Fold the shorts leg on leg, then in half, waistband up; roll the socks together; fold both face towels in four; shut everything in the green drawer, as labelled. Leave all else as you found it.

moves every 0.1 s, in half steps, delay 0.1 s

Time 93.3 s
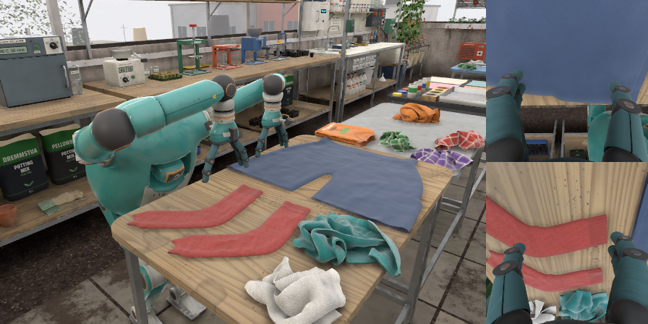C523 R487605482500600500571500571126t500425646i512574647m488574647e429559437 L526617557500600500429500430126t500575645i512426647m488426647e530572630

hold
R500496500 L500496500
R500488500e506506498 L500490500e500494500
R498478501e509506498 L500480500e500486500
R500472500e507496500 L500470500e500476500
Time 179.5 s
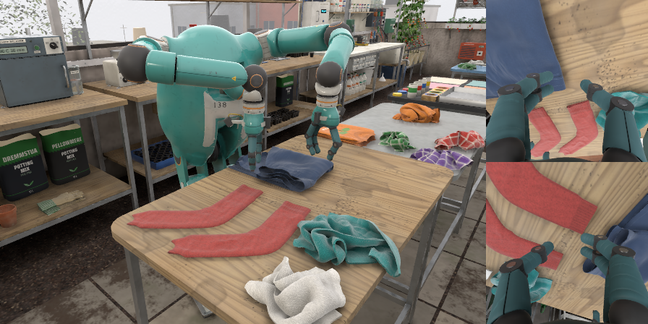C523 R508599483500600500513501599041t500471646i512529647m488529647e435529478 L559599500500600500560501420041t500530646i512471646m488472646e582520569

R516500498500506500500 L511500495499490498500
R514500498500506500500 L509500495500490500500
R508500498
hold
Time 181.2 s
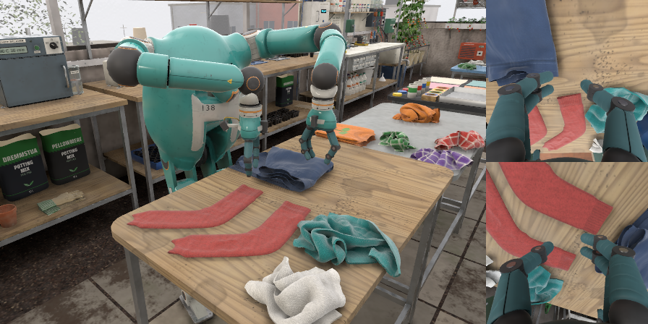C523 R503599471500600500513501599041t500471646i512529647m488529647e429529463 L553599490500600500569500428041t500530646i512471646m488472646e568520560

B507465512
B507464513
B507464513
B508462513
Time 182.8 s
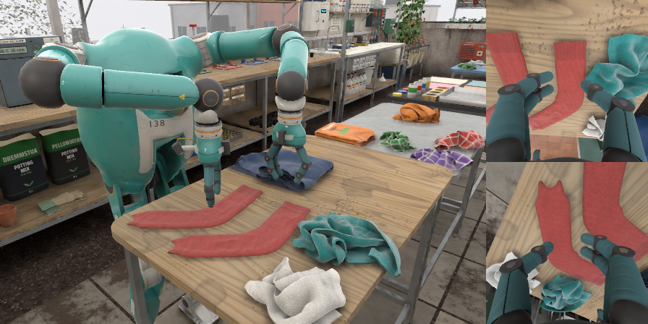C523 R480599433500600500498500600041t500471646i512529647m488529647e409529414 L526599458500600500579500439041t500530646i512471646m488472646e532520530

B503485505
B503488504
B502492503
B501496502
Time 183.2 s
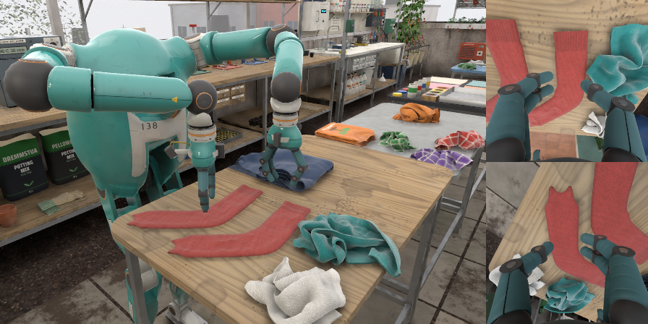C523 R478599428500600500496500600041t500471646i512529647m488529647e407529409 L524599455500600500580500440041t500530646i512471646m488472646e529520527

hold
hold
hold
hold
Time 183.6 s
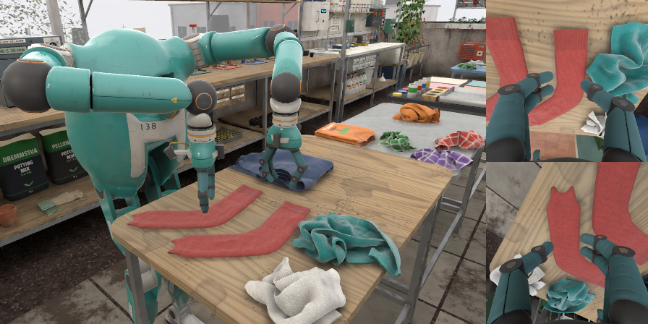C523 R478599428500600500496500600041t500471646i512529647m488529647e407529409 L524599455500600500580500440041t500530646i512471646m488472646e529520527

hold
E494501
E472502
E439505
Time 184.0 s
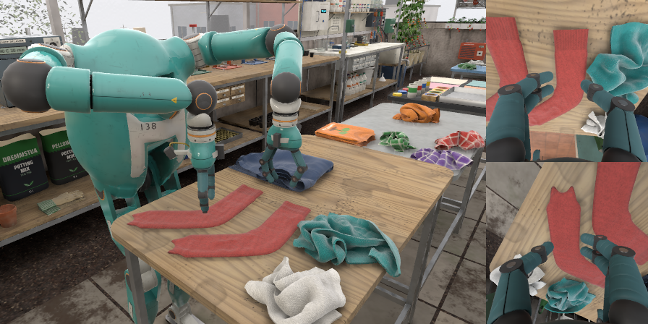C523 R478599428500600500496500600041t500471646i512529647m488529647e407529409 L524599455500600500580500440041t500530646i512471646m488472646e529520527

E407507
E386508
E382508
E396507
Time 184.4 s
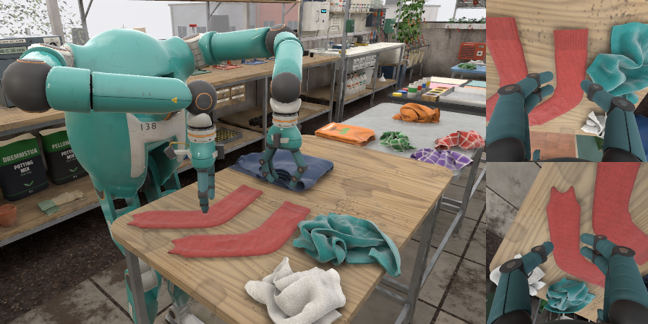C523 R478599428500600500496500600041t500471646i512529647m488529647e407529409 L524599455500600500580500440041t500530646i512471646m488472646e529520527

E426505
hold
hold
hold
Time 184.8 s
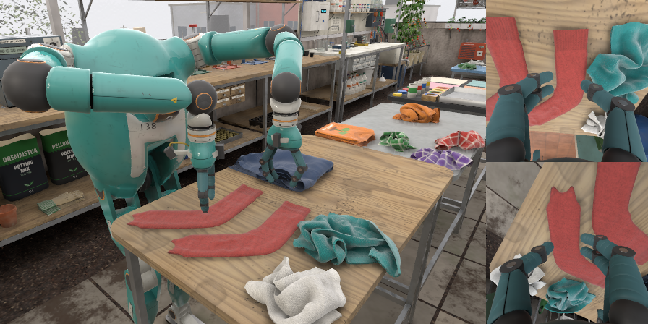C523 R478599428500600500496500600041t500471646i512529647m488529647e407529409 L524599455500600500580500440041t500530646i512471646m488472646e529520527

hold
hold
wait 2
R501504499m500499500 L501504499t500499500i500501500m500501500
R501508499 L503508497
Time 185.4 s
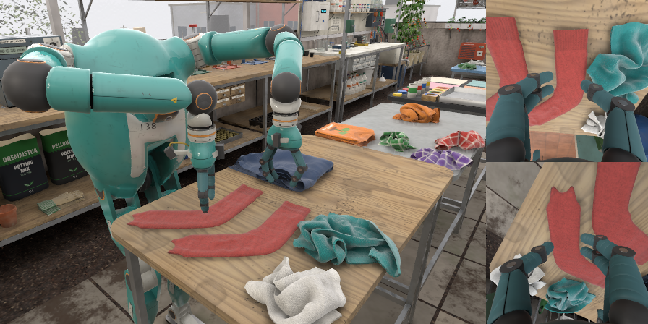C523 R478599428500600500496500600041t500471646i512529647m488529647e407529409 L524599455500600500580500440041t500530646i512471646m488472646e529520527

R503512500 L503512497
R504514499 L501514496
R506516497 L503516494
R504520496t500501500i500499500 L504520493t500499499
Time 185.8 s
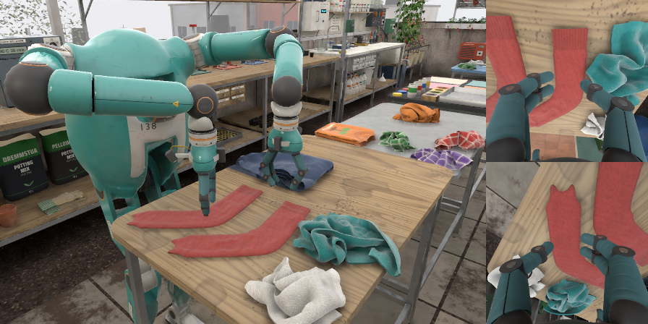C523 R479602428500600500496500600041t500471646i512529647m488528647e408531409 L524602454500600500580500440040t500529646i512472646m488472646e528522526

R504524496 L504524493t500499500
R506528497 L504526493
R506530497 L506530494
R506532497m500499500 L504532493
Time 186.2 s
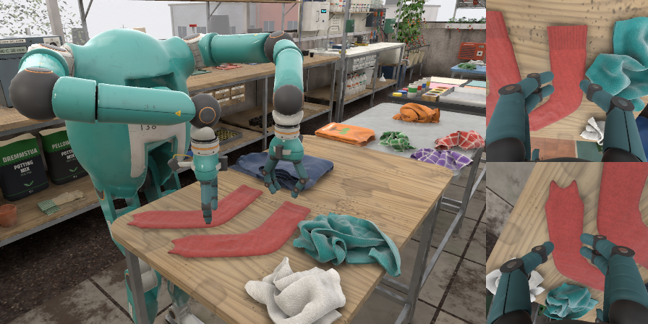C523 R480607427500600500496500600040t500471646i512528647m488528647e410535410 L525607452500600500580500440039t500528645i512472646m488472646e528526524

R504534499 L503534494i500501500
R503536497501500499500 L501534496
R501536499 L503534497
R501534499 L501534499
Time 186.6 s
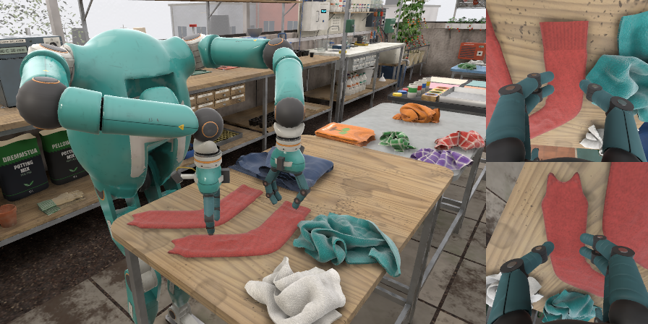C523 R480615426500600500496500600039t500471646i512528647m488527647e410539411 L526614451500600500580500440039t500528646i512473646m488472646e526531522

R501530499 L500532500
R501528501 L500530500
R500526503 L500526500
R500522500 L501522501
